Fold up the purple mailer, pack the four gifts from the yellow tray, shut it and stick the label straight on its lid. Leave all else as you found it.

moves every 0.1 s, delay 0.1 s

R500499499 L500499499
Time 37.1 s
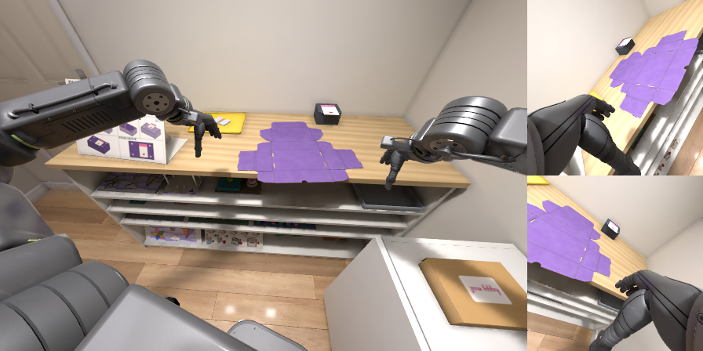C544 R582580332500600500536500593081t513490603i518589604m503590605r489590602l476588586e618530248 L464574355500600500464500407081t513510603i518411604m503410605r489410602l476412586e392543293

R500497499 L500497499
R500491499e500492501 L500490499e501490501
R500482499e500483501 L500481498e501481501
R500472498e500474500 L500471498e501472501
R500465498e499469500 L500465498e501468501
R501465498e499469500 L500465498e501468501
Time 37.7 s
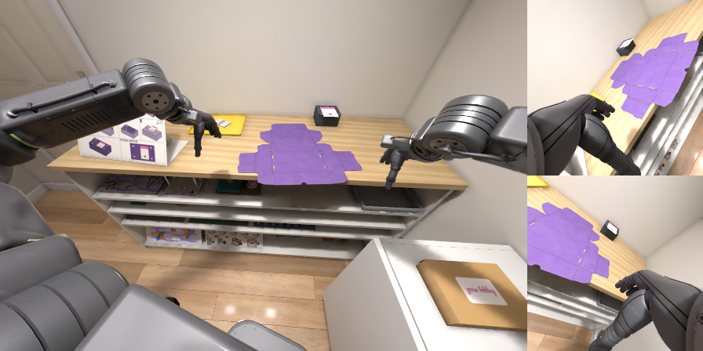C544 R582579332500600500536500593081t513490603i518589604m503590605r489590602l476588586e618530248 L464573355500600500464500407081t513510603i518411604m503410605r489410602l476412586e392543293

R501467499e499470500 L501467499e501469501
R501471499e500473501 L501471499e501471501
R500472499e500472501 L501472499e501471501
R500473499e500472501 L500473499e500471501
R500477498e500473502 L500477499e500472500
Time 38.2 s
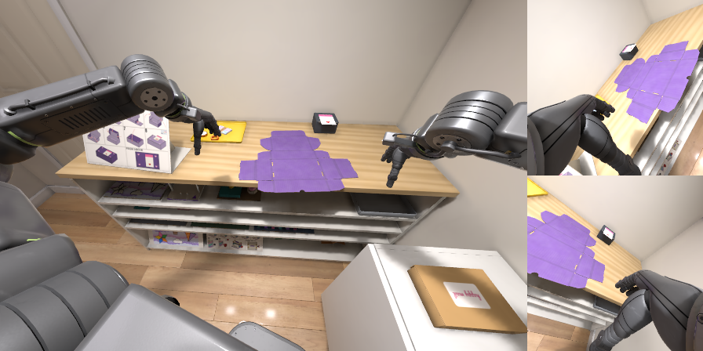C544 R582578332500600500536500593081t513490603i518589604m503590605r489590602l476588586e618530248 L464572355500600500464500407081t513510603i518411604m503410605r489410602l476412586e393542293

R500485498 L500485498
hold
hold
hold
hold
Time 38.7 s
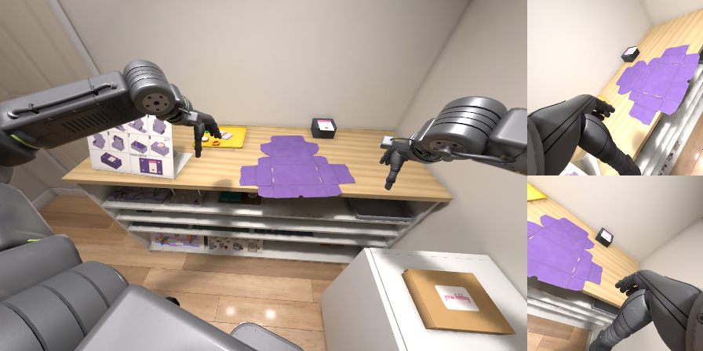C544 R582580332500600500536500593081t513490603i518589604m503590605r489590602l476588586e618530248 L464574355500600500464500407081t513510603i518411604m503410605r489410602l476412586e392543293

B503500502
B510500508
B520501517
B531501527
B541501534
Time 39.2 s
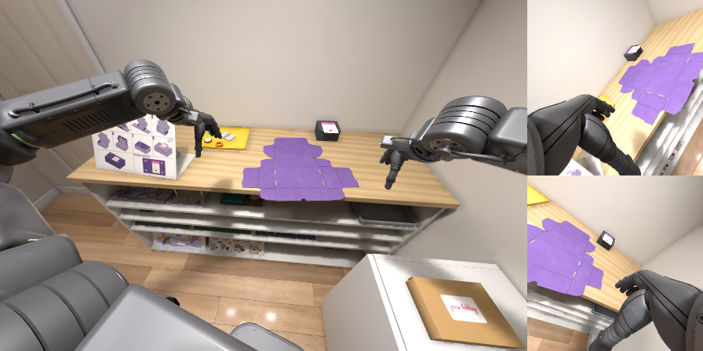C544 R582579333500600500536500593081t513490603i518589604m503590605r489590602l476588586e618531248 L464573355500600500464500407081t513510603i518411604m503410605r489410602l476412586e393543294

R501501503 B548502540
B552503544
B554503546
B554503545
B551502542
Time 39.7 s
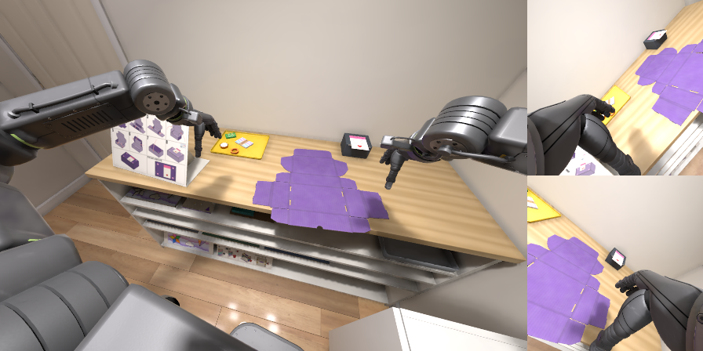C544 R582580332500600500536500593081t513490603i518589604m503590605r489590602l476588586e617530244 L464574355500600500464500407081t513510603i518411604m503410605r489410602l476412586e392543292

B545502538
B537502532
B528501523
B517500514
hold
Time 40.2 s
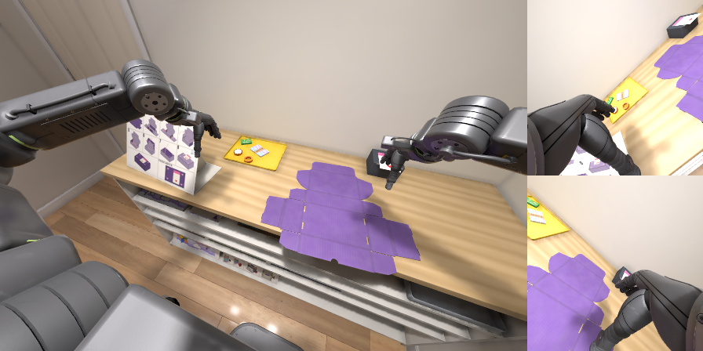C544 R582580331500600500536500593081t513490603i518589604m503590605r489590602l476588586e618530245 L464574354500600499464500407081t513510603i518411604m503410605r489410602l476412586e392543291

hold
hold
hold
hold
hold
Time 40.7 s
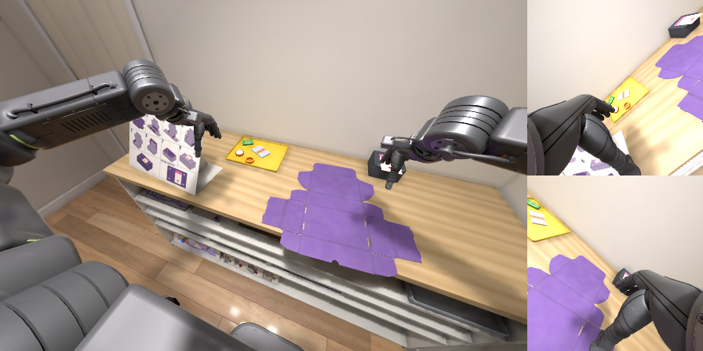C544 R582579332500600500536500593081t513490603i518589604m503590605r489590602l476588586e619530249 L464574355500600500464500407081t513510603i518411604m503410605r489410602l476412586e392543293

hold
hold
hold
Rm500498500
Ri498500500m500483498r500489501l500497502
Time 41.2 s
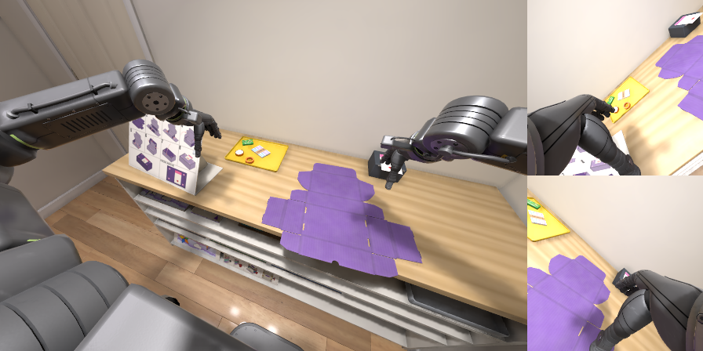C544 R582580332500600500536500593081t513490603i518589604m503590605r489590602l476588586e618530248 L464574355500600500464500407081t513510603i518411604m503410605r489410602l476412586e392543293

Ri496500500m500460486r500467495l501480506
Ri496500500m501452466r501448473l505453495
Ri497500500m502466461r502457459l506449471
Rm502486472r502478460l504467461
Rr501496478l501491470
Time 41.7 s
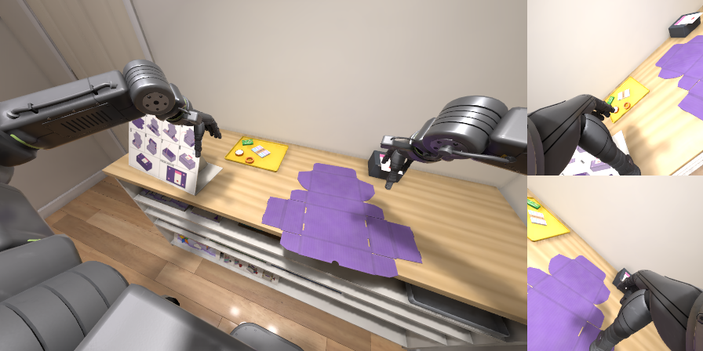C544 R582580332500600500536500593061t513490603i513589604m505537570r491535570l482535572e618530248 L464574355500600500464500407081t513510603i518411604m503410605r489410602l476412586e392543293

Rm500500496l500500489
Rr500500498l501500497
R500500498500500501500r500500499l501500498
R497502497499500503500r500500499
R494506495497501506500
R489510492495501511500e501503500
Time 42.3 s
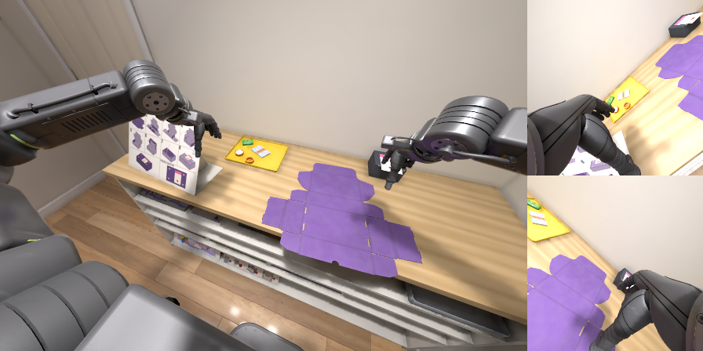C544 R582580332499600499536501593061t513489603i513589604m505537562r492534556l483532551e618530248 L464574355500600500464500407081t513510603i518411604m503410605r489410602l476412586e392543293

R483513488493502517500e502503499
R477515485491504523500e503504498
R471515482489506528500e504506497
R466514479487508534500e505508496
R461511478485510539500e506510495
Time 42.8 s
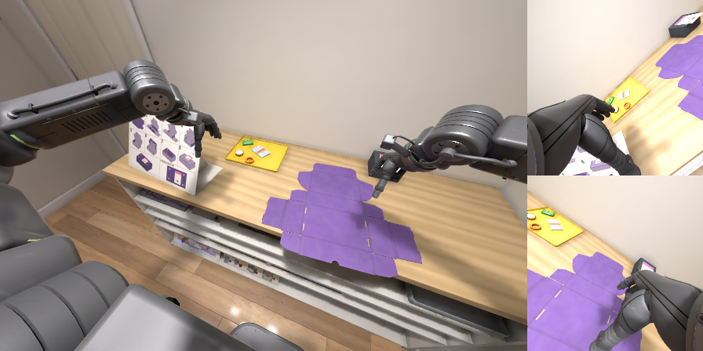C544 R573585327473596489538520590061t513489603i513589604m505537562r492534556l483532551e619532248 L464574355500600500464500407081t513510603i518411604m503410605r489410602l476412586e392543293

R458506478483513544500e506511495
R456498480481516549500e507512494
R457490484479520553500e507512493
R460480490477525556500e508514492
R467473498475530558500e508515491
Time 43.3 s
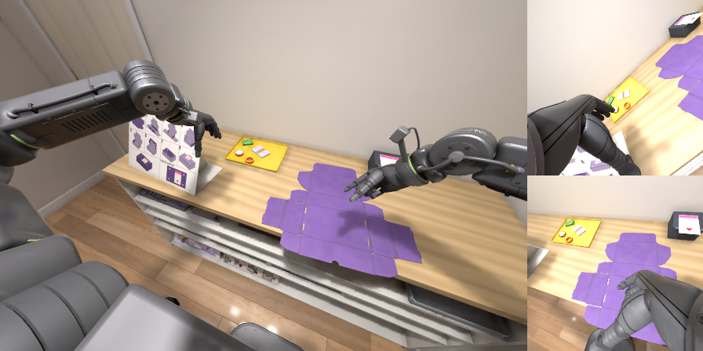C544 R555585319422560481529561574061t513489603i513589604m505537562r492534556l483532551e622535246 L464574355500600500464500407081t513510603i518411604m503410605r489410602l476412586e392543293

R477467507472535560500e508516491
R491465517469539561500e508516490
R507467527466543561500e508518490
R525473536464547561500e509518487
R544482542461551560500e508518487
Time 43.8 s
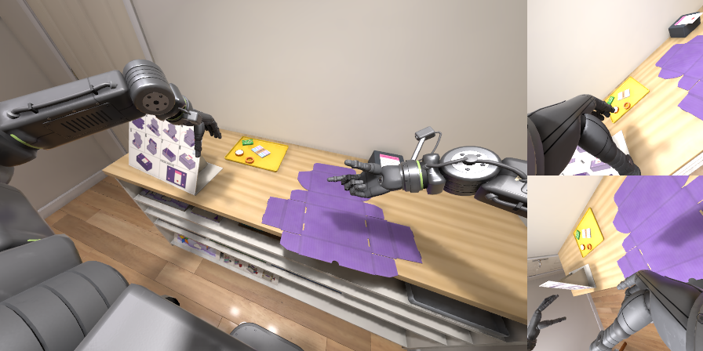C544 R547571325403485518493593536061t513489603i513589604m505537562r492534556l483532551e624540242 L464574355500600500464500407081t513510603i518411604m503410605r489410602l476412586e392543293

R562495545459554558500e508518486
R578511543457556555500e508517484
R590528537456557552500e507517485
R597544525454558549500e507517483
R597558511452556547500e506515483
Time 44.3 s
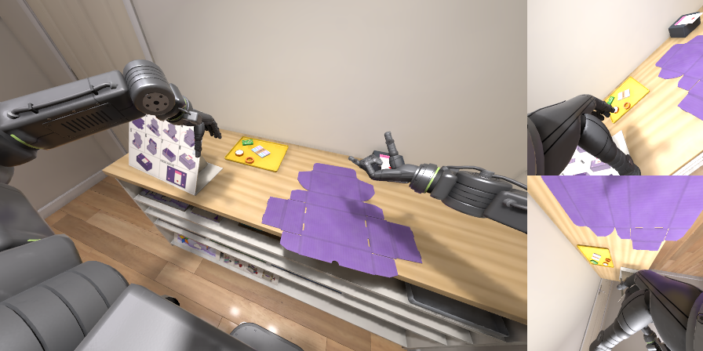C544 R574571345467463586441580512061t513489603i513589604m505537562r492534556l483532551e627547237 L464574355500600500464500407081t513510603i518411604m503410605r489410602l476412586e392543293

R590569494450553545500e506514482
R578576477449548544500e505513483
R561578462448543544500e504512485
R544574451450538544500
R525565445452532543500
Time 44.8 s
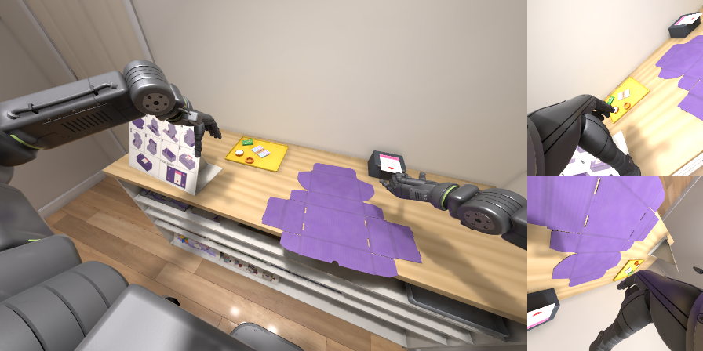C544 R608599341534527590413544520061t513489603i513589604m505537562r492534556l483532551e630552230 L464574355500600500464500407081t513510603i518411604m503410605r489410602l476412586e392543293

R509555442455527543500
R497542443459522542500e501507487
R487530447463518541500e502506489
R482519452467514539500e502505490
R479510458472511537500e501505492
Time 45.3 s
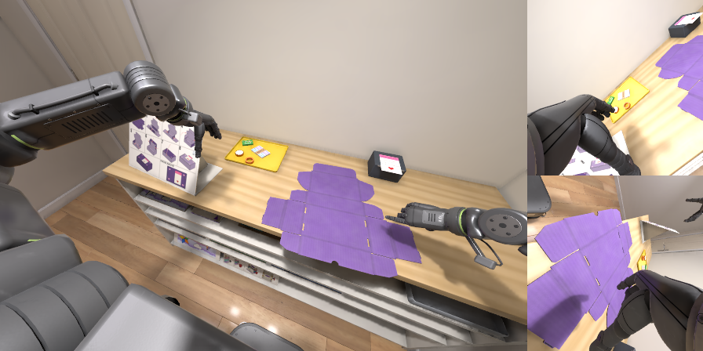C544 R610621319525585546407509536061t513489603i513589604m505537562r492534556l483532551e631556224 L464574355500600500464500407081t513510603i518411604m503410605r489410602l476412586e392543293

R479502464476508534500e501505492
R481496471481507530500e502503495
R483493477485505526500
R486492482489504521500
R490493487492502516500
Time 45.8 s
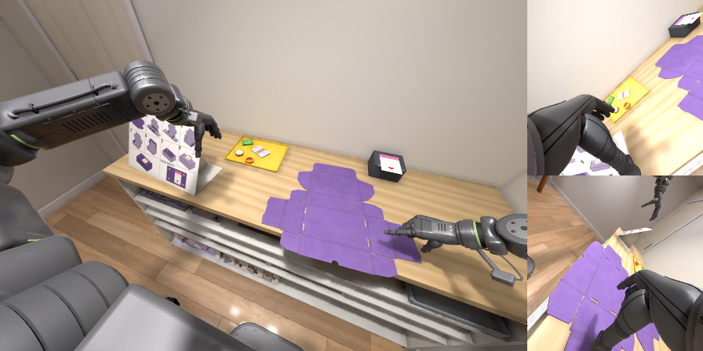C544 R602621306490598518413483546061t513489603i513589604m505537562r492534556l483532551e631557220 L464574355500600500464500407081t513510603i518411604m503410605r489410602l476412586e392543293

R494495491494501510500
hold
hold
R499499499500500501500
R499499499
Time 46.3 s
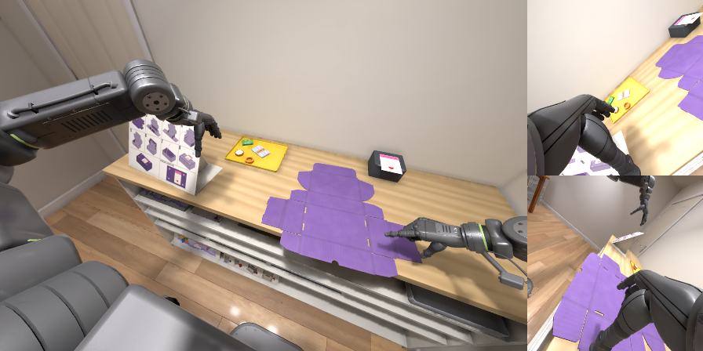C544 R600620303479597512416476549061t513489603i513589604m505537562r492534556l483532551e631557219 L464574355500600500464500407081t513510603i518411604m503410605r489410602l476412586e392543293

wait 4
R499499499
hold
hold
hold
R500513498t500505501i500495501l500501499 L521512494500504500500t500496501i500505501m500505500r500505500l500503502
R500527498t500509500i500490499 L542524490500509500500e517491521
R500540499t500511496i500488494 L561535486500513500500i500506501m500505500r500505500l500503502e526487531
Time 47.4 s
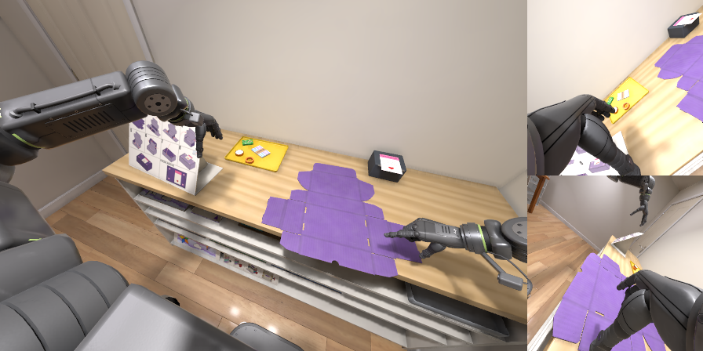C544 R600621303479597512416476549056t513492604i513586605m505537562r492534556l482533550e631558219 L467575354500600500462500407081t513508604i518414605m503413605r490413602l476414587e393543294

R500544499t500513489i500487487 L569540484500515500500t500495500i500504500m500505500r500505500l500504502
R500538499t500511490i499492492 L572541482500516499500t500490502i500504501m500502500
R500528498t500509499i500493500m500500499r500500499l500500499 L572542481500516499500t500498500i500501500m500502500r500502500l500501501
R499516498t500500497i500500498m501500500r500499500l500499500 L571541480500516499500t500492501i500504500m500503500r500501500l500501500e554488541
Rt500501496i500500498r500499500 L572542481500516499500t500481500i500510500m500506500e559492541
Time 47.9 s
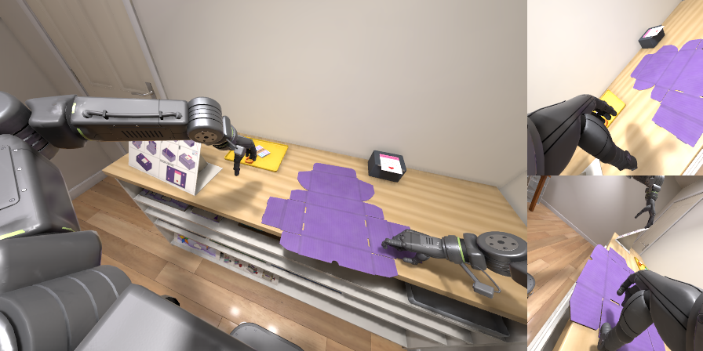C544 R599635303479597512416476549031t513509596i513569597m505537562r492534555l482533549e630563223 L492590349499600500446499416069t513501605i518420606m503418605r490418602l476417589e405537307

Rt500509497i501492497m500500499r500500499l500500499 L572542481500515498500t500499500i500500499m500501500e564498539
Rt500499499i500501498m499500500r500501500l500501500 L572542482500515498500t500507499i500496500e566505536
Rt500500499i500501500 L572542481500515498500e569513533
Rt500496498i500504498m500500501r500500501l500500501 L572542481500516499500i500497500e571517528
Ri500502499 L572542481500516499500e572521523
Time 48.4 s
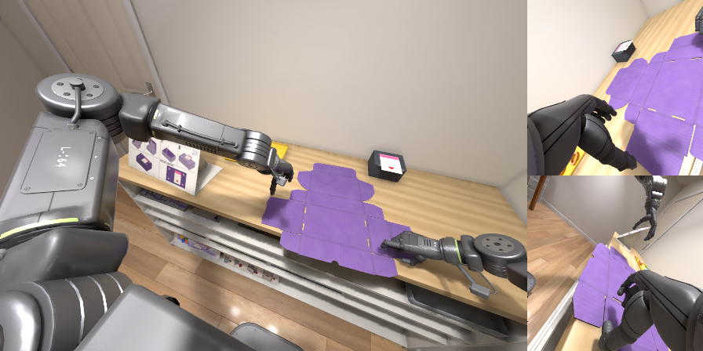C544 R599637303479597512416476549029t513511592i513568593m505537562r492534555l482533550e630564223 L519606343499600500430499428068t513500605i518420606m503420605r490419602l477421590e429536321

L572541482501516499500e572527518
L572541482501515498500e573528512
L569543482501515498500
L560550484500513498500
L547556487500510499500
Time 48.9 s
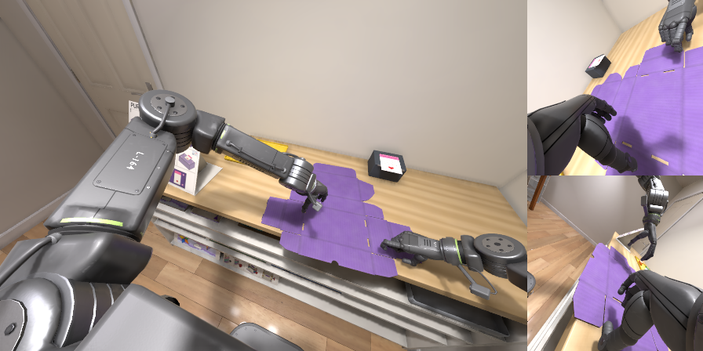C544 R599637303479597512416476549031t513510591i513570592m505537562r492534556l482533550e630564223 L546623337499600500417499444070t513501605i518419605m503420605r490419602l477421590e456544328

L530553492501507499500
L516544496
L505532498
L501522499
L499513499500500499500e503510499
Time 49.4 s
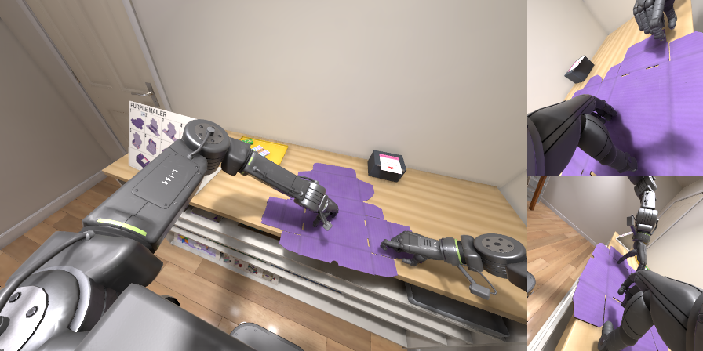C544 R599636303479597512416476549031t513510591i513570592m505537562r492534556l482533550e630564223 L556640334499600500413499451070t513501605i518419605m503420605r490419602l477421590e470559328

Le504503499
hold
Lm501499501
Lt501501500
hold
Lm501498502
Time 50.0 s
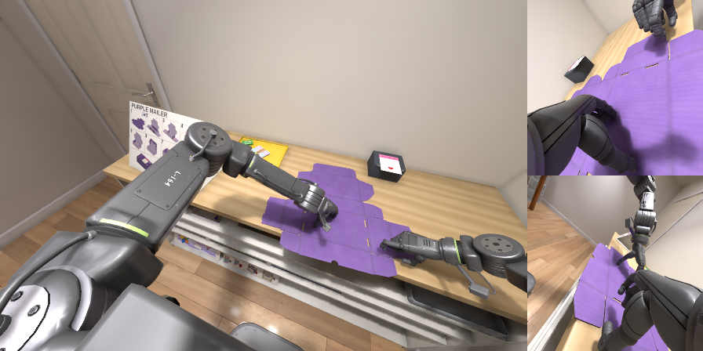C544 R599637303479597512416476549031t513510591i513570592m505537562r492534556l482533550e630564224 L557641335500600501413501451070t512502605i518419605m503420604r490419602l477421590e471560328

hold
Lm501497502
R499499501 Lt501500500
hold
Lm501496502
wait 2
R500509501 Ll500498499
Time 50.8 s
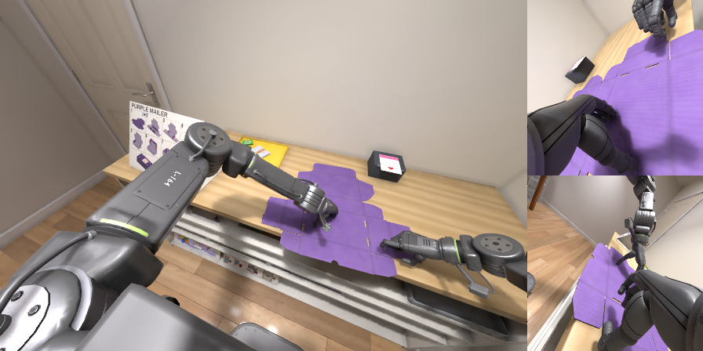C544 R599637303479597512416476549031t513510591i513570592m505537562r492534556l482533550e630564225 L557641335501600501413501451070t513502605i518419605m503421605r490419602l477421590e471560329

R500518501e498513504 Lm501495501
R499523501e497518504
R497520501
R494513501 Lm501494501
R492507502
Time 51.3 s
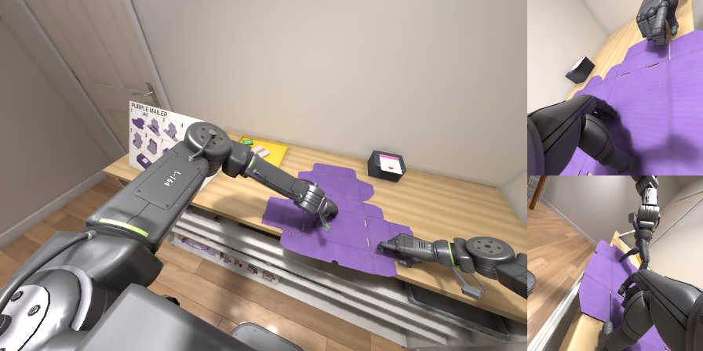C544 R599642304479597512416476549031t513510591i513570592m505537562r492534556l482533550e630568226 L557641335501600501413502451070t513502605i518419605m503421605r490419602l477421590e471560329

R491503502t499500500
R491502503
R493501502t500499500 Lm501494501
R495499502
R496495501 Lm501493501
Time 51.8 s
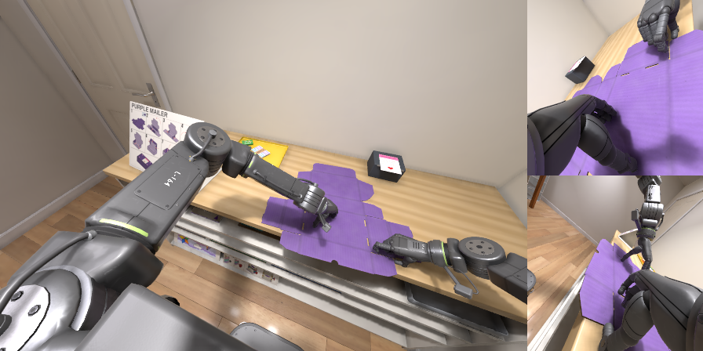C544 R597643305480597512416476549033t512508591i513570592m505537562r492534556l482533550e629569227 L557641335501600501413501451070t512502605i518419605m503420605r490419602l477421590e471560329

R496491501t502502499
R494483501t502503499
R491476502
R486471504t502504499 Lm501492501
R480469506t501503499
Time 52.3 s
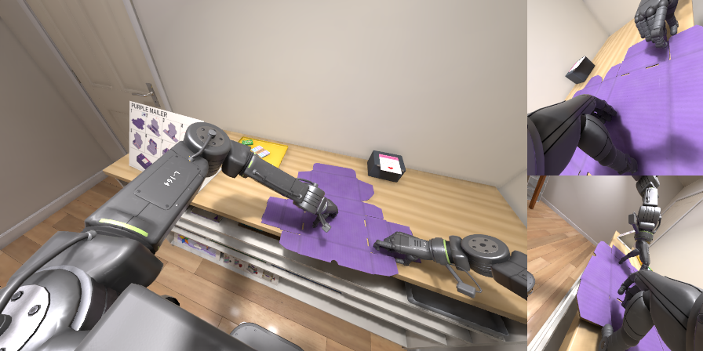C544 R596639304479597512416476549033t512508591i513570592m505537562r492534556l482533550e629568225 L557641335501600501413502451071t512503604i518419605m503420605r490419602l477421590e470560329

R473471508t499500500 Lm501493500
R466476510 Lt501500499
R459488511e498492518
R456500512t500499500
R457513512
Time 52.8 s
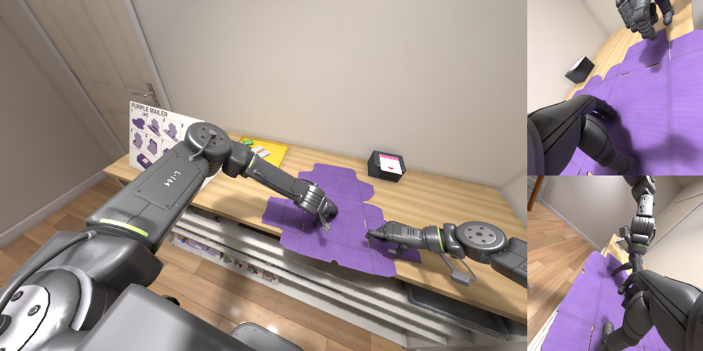C544 R586629307480597512416476549031t512510591i513570592m505537562r492534556l482533550e630564227 L557641335501600501413501451071t512502604i518419605m504419605r490419602l477420590e471560329

R462523510 Lt501500501
R471530508
R480531505 Lm500494501
R488522503
R494510501
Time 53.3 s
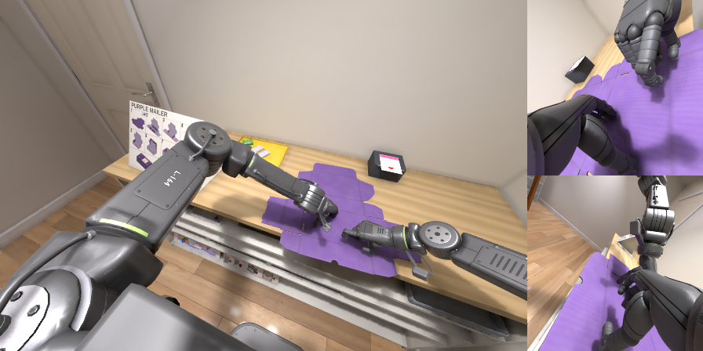C544 R572637311479597512416476549031t513509591i513570592m505537562r492534556l482533550e628567236 L557641335501600501413501451070t513502604i518419605m504419605r490419602l477420590e471560328

R499493500
R503479499
R510466497e506479488
R519458498 Lm500494502
R540460512
